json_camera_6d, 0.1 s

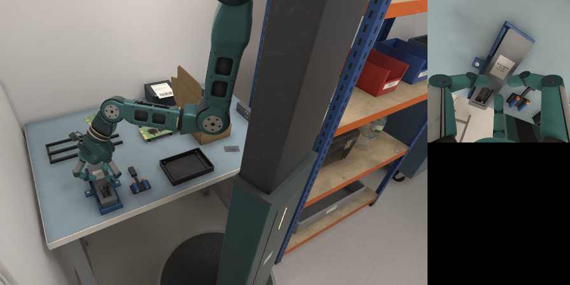R -342 107 910, -7 76 64, 86 -28 43, 36, tips 0 -28 137, 22 13 136, -22 13 137. Base. Camera 1555, 7 -77 -64
{"arm": {"position": [-0.342, 0.107, 0.910], "rotation": [-0.513, -0.579, 0.634, 0.855, -0.284, 0.434], "gripper": 0.036, "thumb": [0.000, -0.028, 0.137], "index": [0.022, 0.013, 0.136], "middle": [-0.022, 0.013, 0.137]}, "base": [0.000, 0.000, 0.000]}

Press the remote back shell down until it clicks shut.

{"arm": {"position": [-0.345, 0.111, 0.915], "rotation": [-0.513, -0.580, 0.633, 0.855, -0.283, 0.434], "gripper": 0.030, "thumb": [0.000, -0.024, 0.137], "index": [0.019, 0.011, 0.136], "middle": [-0.019, 0.011, 0.137]}, "base": [0.000, 0.000, 0.000]}
